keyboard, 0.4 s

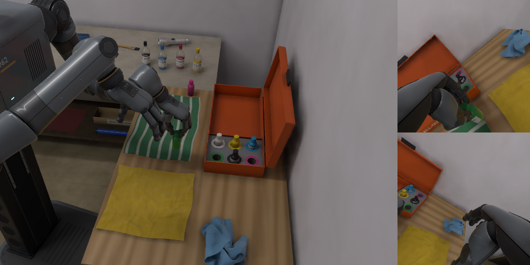R -126 669 762, 0 100 0, 95 0 -31, 96, tips 17 -13 122, 29 106 124, 6 107 125, -18 107 121. L -39 872 955, -1 100 1, -99 -1 11, 10, tips 16 -32 124, 25 -60 125, 6 -58 124, -14 -43 56. Base. Camera 1027, 3 67 74, 100 -4 0

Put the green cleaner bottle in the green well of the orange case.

L> d74 w1 x10
